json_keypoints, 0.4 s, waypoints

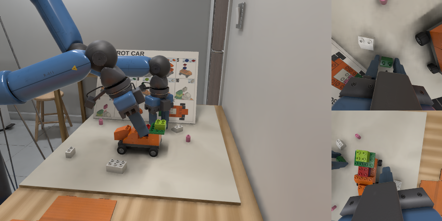R 567 -53 111, 40 15 -91, 37 -93 1, 0. L 563 162 25, 0 0 -100, -64 -77 0, 42. Base. Camera 743 -614 396, -18 92 -36, 98 20 1
{"right": {"points": [519.3, -70.4, 219.3, 563.2, -43.5, 110.4, 570.6, -62.1, 110.6]}, "left": {"points": [562.9, 161.5, 144.8, 542.9, 137.9, 24.9, 582.4, 185.4, 24.8]}, "base": [0.0, 0.0, 0.000]}

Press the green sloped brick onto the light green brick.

{"right": {"points": [519.2, -70.4, 219.3, 563.1, -43.5, 110.4, 570.5, -62.1, 110.7]}, "left": {"points": [562.4, 160.8, 142.6, 555.4, 152.4, 22.6, 569.4, 169.2, 22.6]}}
